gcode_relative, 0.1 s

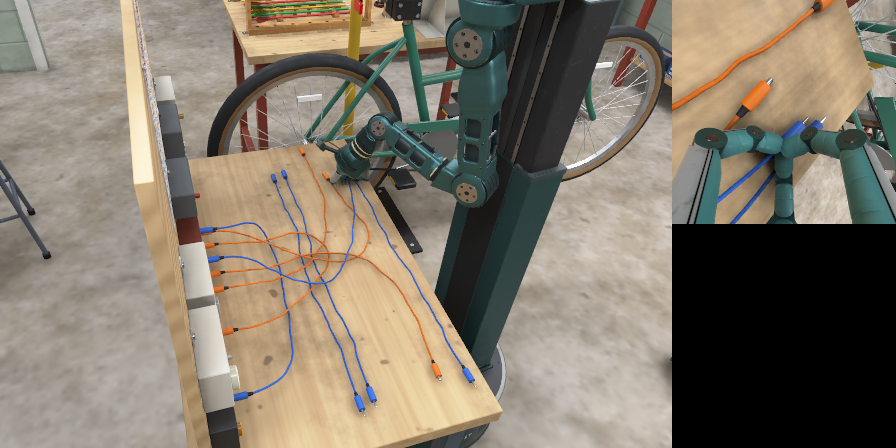R 217 -268 8, -11 -53 -84, -93 -25 27, 1, tips 0 -10 136, 5 3 133, -9 5 137. Base. Camera 796 858 938, -33 -67 -66, -91 41 5

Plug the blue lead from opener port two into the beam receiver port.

G91 G1 X0.6 Y2.0 Z5.9 A0.0 B0.0 C0.0 S0.0
